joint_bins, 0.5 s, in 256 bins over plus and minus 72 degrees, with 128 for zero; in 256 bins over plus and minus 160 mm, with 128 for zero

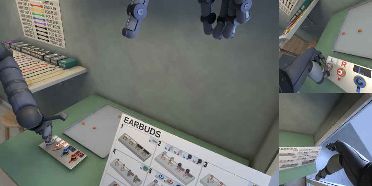R joints 120 34 -75 104 87 -103 69, 480 -100 582, 0 0 -100, 100 0 0, 96, tips 15 -12 123, 21 106 124, 4 106 125, -13 107 122, -28 104 102. L joints 12 70 -73 131 16 -100 157, 230 374 39, 0 0 -100, -9 -100 0, 0, tips 18 -35 106, 19 -57 108, 6 -44 69, -10 -41 62, -22 -40 56. Torso joints 781. Base. Camera 350 -301 618, 34 80 -49, 93 -37 6

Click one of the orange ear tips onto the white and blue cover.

128 128 128 128 128 128 128 255 128 128 128 128 128 128 128 128 128 128 128 128 128 128 128 128 128 128 128 128 128 128 0 128 128 128 128 128 128 128 128 128 128 128 128 128 128 128 128 128 128 128
